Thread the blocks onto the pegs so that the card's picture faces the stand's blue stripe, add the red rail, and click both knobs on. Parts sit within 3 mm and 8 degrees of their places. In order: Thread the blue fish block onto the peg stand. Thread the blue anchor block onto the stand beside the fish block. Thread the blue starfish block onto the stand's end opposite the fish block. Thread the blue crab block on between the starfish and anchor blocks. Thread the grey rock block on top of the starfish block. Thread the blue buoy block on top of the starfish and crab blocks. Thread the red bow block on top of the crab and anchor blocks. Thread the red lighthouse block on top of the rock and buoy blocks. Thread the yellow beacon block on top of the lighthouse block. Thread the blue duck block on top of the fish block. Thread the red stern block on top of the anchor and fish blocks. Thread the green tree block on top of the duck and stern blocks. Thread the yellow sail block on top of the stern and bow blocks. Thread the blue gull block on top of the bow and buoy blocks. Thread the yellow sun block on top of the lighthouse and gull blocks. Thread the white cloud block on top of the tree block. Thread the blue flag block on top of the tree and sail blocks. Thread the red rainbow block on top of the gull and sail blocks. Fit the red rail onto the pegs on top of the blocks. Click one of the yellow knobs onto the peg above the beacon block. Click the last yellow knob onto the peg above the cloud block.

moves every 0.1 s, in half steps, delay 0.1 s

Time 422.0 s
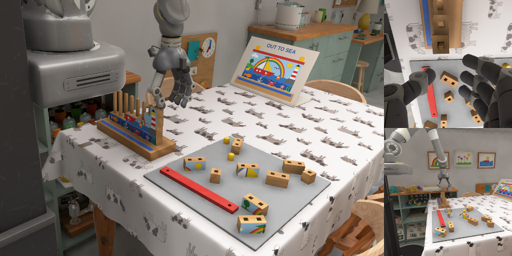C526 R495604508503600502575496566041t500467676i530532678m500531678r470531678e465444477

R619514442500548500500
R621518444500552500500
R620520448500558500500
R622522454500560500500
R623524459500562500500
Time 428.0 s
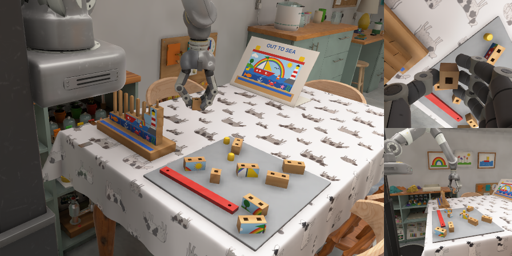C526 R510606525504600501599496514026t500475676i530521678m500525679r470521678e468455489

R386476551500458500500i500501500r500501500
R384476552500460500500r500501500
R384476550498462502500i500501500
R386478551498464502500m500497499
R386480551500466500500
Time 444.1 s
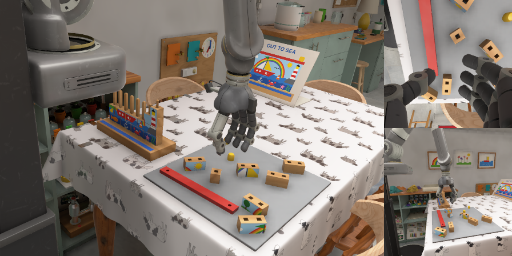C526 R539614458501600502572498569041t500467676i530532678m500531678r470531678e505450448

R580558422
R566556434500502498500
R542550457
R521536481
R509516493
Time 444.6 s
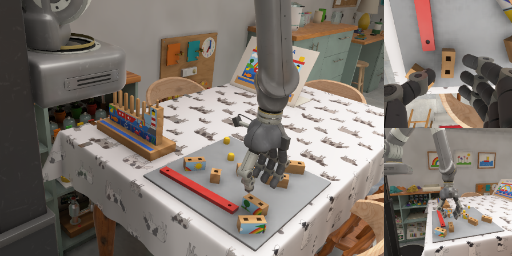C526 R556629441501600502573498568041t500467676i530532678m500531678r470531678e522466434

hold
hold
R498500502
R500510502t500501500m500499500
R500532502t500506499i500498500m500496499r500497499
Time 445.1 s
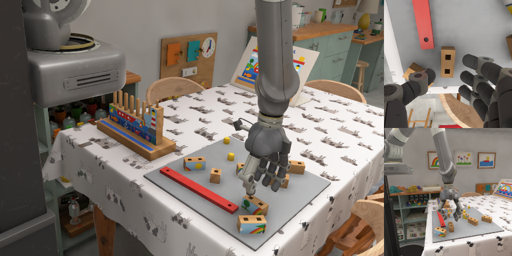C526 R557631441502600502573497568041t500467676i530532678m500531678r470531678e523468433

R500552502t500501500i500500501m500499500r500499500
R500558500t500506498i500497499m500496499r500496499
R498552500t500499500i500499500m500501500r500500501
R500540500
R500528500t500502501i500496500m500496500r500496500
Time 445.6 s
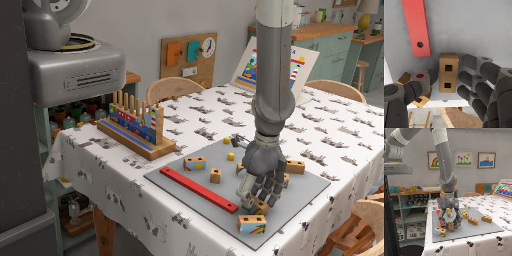C526 R556644441502600502573498568035t500470675i530530678m500529678r470529678e529479434

R500514500i500496500m500496500r500495500
Ri500496501r500494500
Rt500504500i500496500m500496500r500496500
Rt500501500i500500501m500500501r500499500
Rt500509497i500496498m500496499r500495498
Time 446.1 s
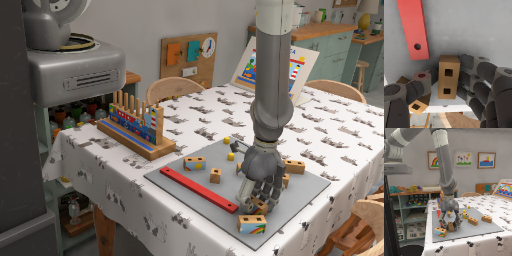C526 R557647441502600502573497568028t500473676i530525678m500524678r470524678e530482434

Rt500518493i500491497m500491497r500491497
R500490500t500522491i500489496m500489496r500488496
R500466500t500520493
R497444506i500489497m500489497
R490430517
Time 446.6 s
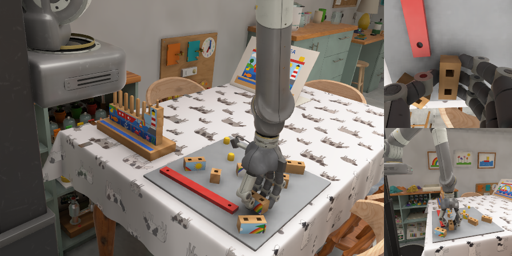C526 R557642441502600502573497568024t500476675i530524678m500524677r470523678e529479434

R477426537t500518493
R458428567t500517494i500490497m500490497
R443432591r500489497
R435440602500498502500t500516494m500491497r500490497
R433444604i500491497
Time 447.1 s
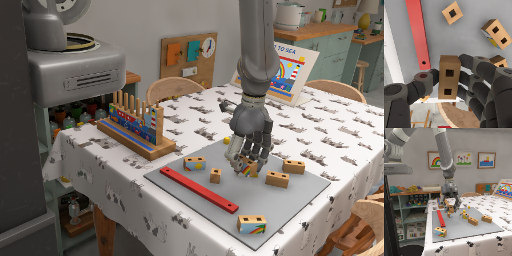C526 R546622458503600502573497568024t500476675i530524678m500524678r470523678e516461444

R433448602t500515494
R429452603500498500500
R425454603r500491497
R421456600500498500500e411470558
R417460599
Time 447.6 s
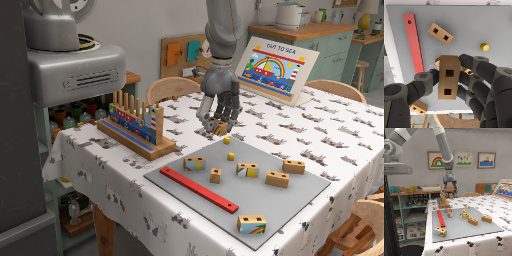C526 R526608487503600502572496570024t500476675i530524678m500524678r470523678e494449463

R414462597500498502500
R412462595
R410464592500496500500
R405466588
R401468585502498500500
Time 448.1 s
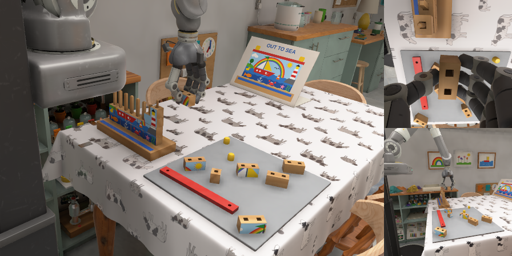C526 R501598513503600502570497571024t500476675i530524678m500524678r470523678e470443474

R398472583502498500500
R394474578
R392478578500498500500
R390482576
R387488571500498500500
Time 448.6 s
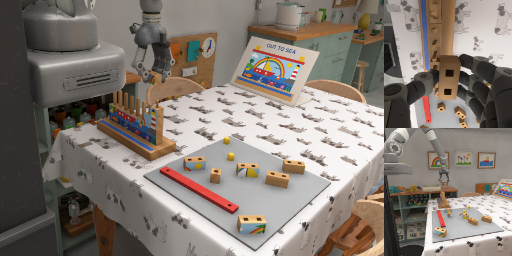C526 R471591536503600502569496572024t500476675i530524678m500524678r470523678e448442479

R388496567
R394508564
R412520554502498502500
R443534534
R471534516
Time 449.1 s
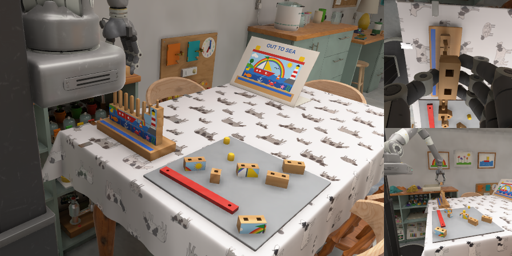C526 R443593553503600502568496573024t500476675i530524678m500524678r470523678e432448486

R491518505
hold
hold
hold
hold
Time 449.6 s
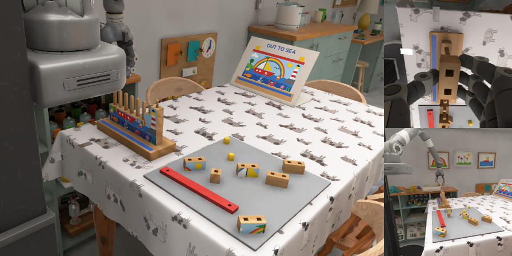C526 R440596554502600503568496573024t500476675i530524678m500524678r470523678e431451489

R498516500500498498500
R498532498500496498500
R498540500
R500540500
R502532498
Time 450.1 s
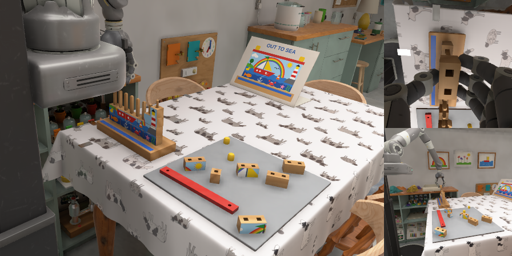C526 R440603554503600503567496574024t500476675i530524678m500524678r470523678e430455492

R500526498
R500530500
R500540500
R498554500
R498562500
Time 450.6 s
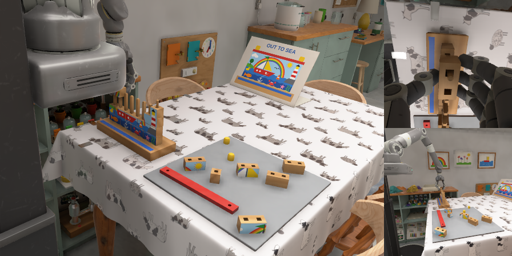C526 R440614554503600503567496574024t500476675i530524678m500523678r470523678e430461497

R498550502
R498532502
R498514500
hold
hold
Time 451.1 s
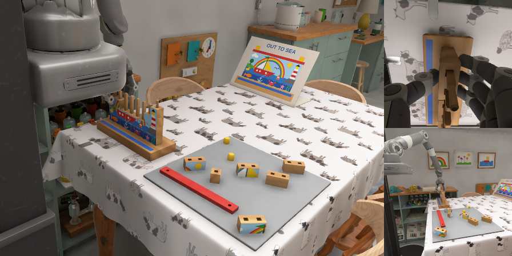C526 R440623554503600503567496574024t500476675i530524678m500524678r470523678e431469502

Rt500512496i500494498m500493498r500492498
Rt500504499i500498500m500498500r500497500
R498494502t500499500i500501500m500501500r500501500
R498474502t500498500i500502500m500502500r500502500
R500448500t500497500i500503500m500503500r500503500
R515424494500498500500t500496500i500504500m500504500r500504500
R536416489500496500500t500494500i500505500m500505500r500506500
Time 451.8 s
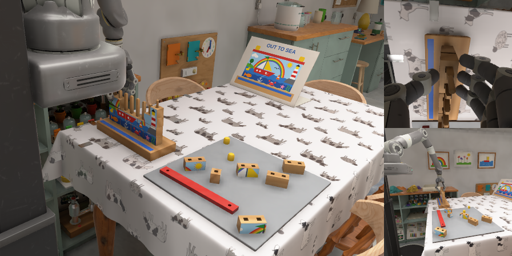C526 R440616554503600503566495575030t500473675i530527678m500526678r470526678e430465500

R574430478498492500500
R605450470498486500500
R624472463498482502500t500498501
R631488458498480502500m500501500e584484479
R630498454498480500500
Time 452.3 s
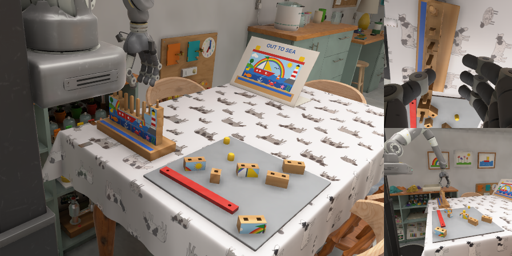C526 R466601546502600503557496582040t500467676i530531678m500531678r470531678e445451490

R626506451498478500500
R625512447500476500500
R623518443500474500500
R618522436500474500500
R614524433500474500500
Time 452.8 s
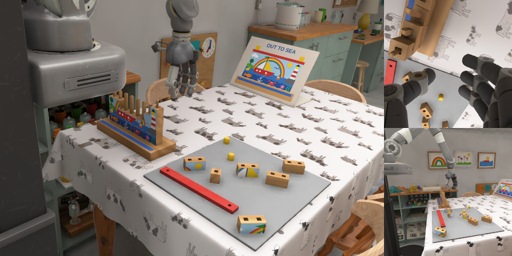C526 R501604532502600503536496593041t500466676i530531678m500531678r470531678e470451484

R611528429500476500500
R610532424498476500500
R604534422500476500500
R600536417500478500500
R599540417500480500500
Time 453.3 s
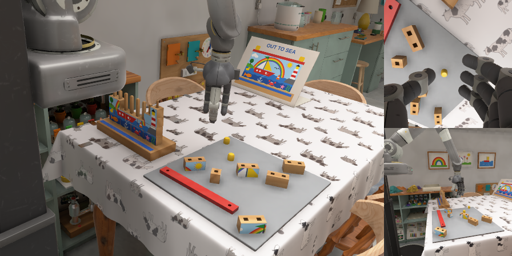C526 R531613511500600503512497599041t500467676i530531678m500531678r470531678e496458472

R595544416500482500500
R586550419500484498500
R577552426500486498500
R552548449
R530542470500498500500
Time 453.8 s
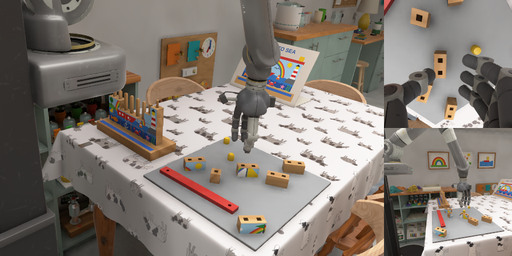C526 R555626489499600503497497600041t500466676i530531678m500531678r470531678e516470458

R512524488
hold
hold
hold
hold
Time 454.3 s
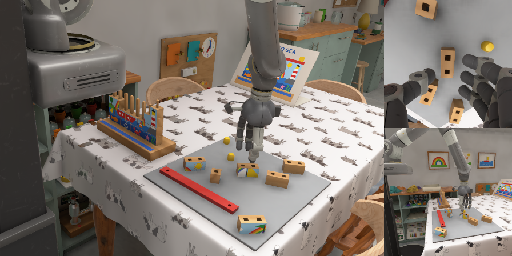C526 R558630487499600503496497600041t500466676i530531678m500531678r470531678e520475455

R500526500t500503499i500499500m500499500r500499500
R500550500t500506498i500497499m500497499r500497499
R500560500t500503500i500499500m500499500r500498500
R500556502t500506499i500497500m500497500r500497500
R498544500t500498501i500500501m500500501r500500501
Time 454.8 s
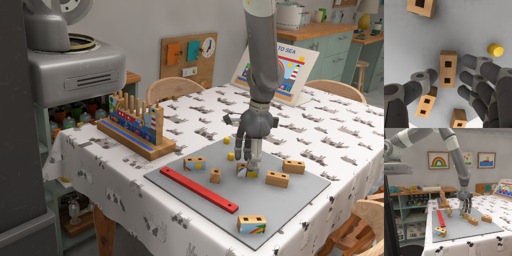C526 R558641487499600502496498600036t500470675i530530678m500530678r470529678e523482457

R500530500500500498500t500503500i500497500m500497500r500496500
R500516500t500504501i500495500m500495500r500495500
R500506500r500494500
Ri500495500m500495500r500496500
R500500500t500503498i500499499m500499499r500498499
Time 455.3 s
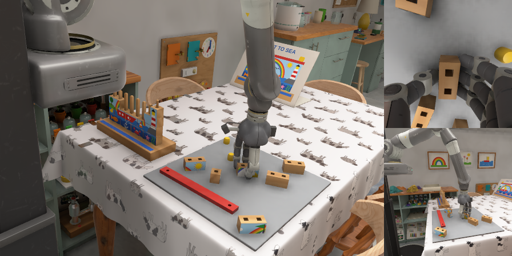C526 R558647487500600503496497600028t500474676i530525678m500525678r470525679e525488459

Rt500511496i500496499m500496499r500495498
Rt500515494i500494498m500494498r500493497
R500496500t500515495i500493498m500493498
R500474500t500514495i500492498r500492498
R498448502t500515495i500491498m500491498r500491498
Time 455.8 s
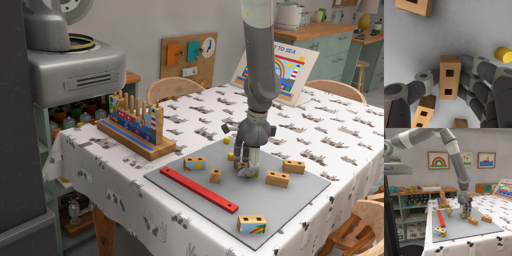C526 R558646487500600503496497600025t500476675i530525678m500525678r470524678e525488459

R488428510500502500500
R473420522500504500500
R447420547500510502500
R426424566500516502500t500513496i500493498m500493498r500492498
R413432577500520500500t500512496m500494498r500493498
